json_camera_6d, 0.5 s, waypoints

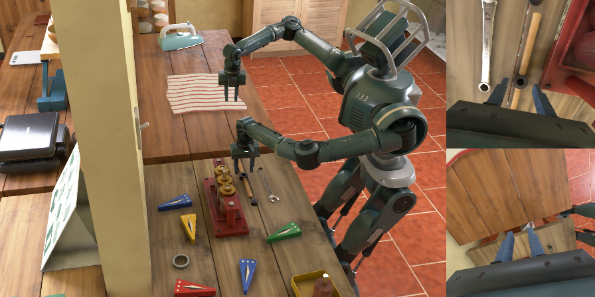R 34 -213 2099, -2 81 58, 100 -2 5, 28. L 82 85 1986, -1 82 57, -98 9 -15, 51. Base. Camera 1269, 1 -81 -58
{"right": {"position": [0.034, -0.213, 2.099], "rotation": [-0.052, -0.584, 0.810, 0.998, -0.017, 0.052], "gripper": 0.028}, "left": {"position": [0.082, 0.085, 1.986], "rotation": [0.179, 0.565, -0.806, -0.984, 0.091, -0.155], "gripper": 0.051}, "base": [0.000, 0.000, 0.000]}

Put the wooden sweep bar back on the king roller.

{"right": {"position": [0.034, -0.213, 2.099], "rotation": [-0.052, -0.584, 0.810, 0.998, -0.017, 0.052], "gripper": 0.028}, "left": {"position": [0.082, 0.107, 2.001], "rotation": [0.188, 0.570, -0.800, -0.982, 0.100, -0.159], "gripper": 0.051}, "base": [0.000, 0.000, 0.000]}
